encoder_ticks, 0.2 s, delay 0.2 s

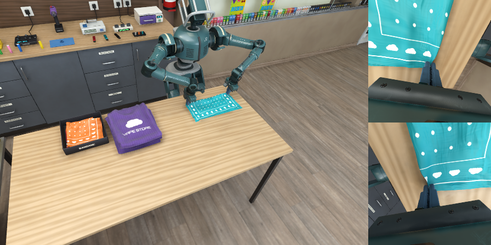R joints 94 43 -114 114 -84 74 -22, 352 -169 28, -21 -1 -98, 98 0 -21, 2. L joints 93 46 -113 115 94 -75 -24, 354 182 27, -20 0 -98, -98 1 20, 2. Torso joints 354. Base. Camera 1437 -784 1102, -61 34 -72, 43 90 6
3115,2539,755,3347,1088,2894,1798,2,3106,2573,766,3352,3123,1197,1770,2,354,0,0,2048

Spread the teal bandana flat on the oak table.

3102,2551,750,3381,1097,2896,1815,0,3093,2587,762,3388,3131,1190,1789,0,354,0,0,2048
